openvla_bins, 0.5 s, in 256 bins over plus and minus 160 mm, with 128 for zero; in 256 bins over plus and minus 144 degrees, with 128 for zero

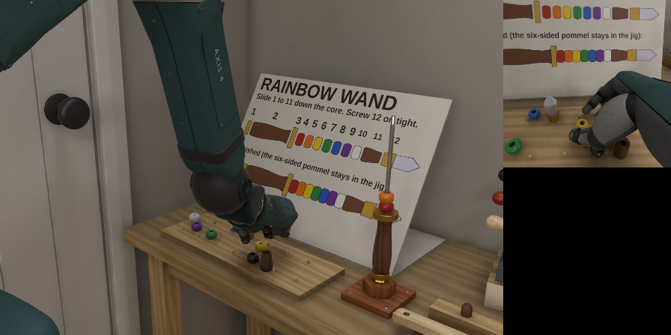R 13 113 919, -24 56 79, 93 -11 35, 17, tips 15 25 125, 15 69 125, 6 44 74. Camera 434, 0 -95 -31

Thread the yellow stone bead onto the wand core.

131 140 134 128 128 128 45 128 128 128 128 128 128 128 128 128
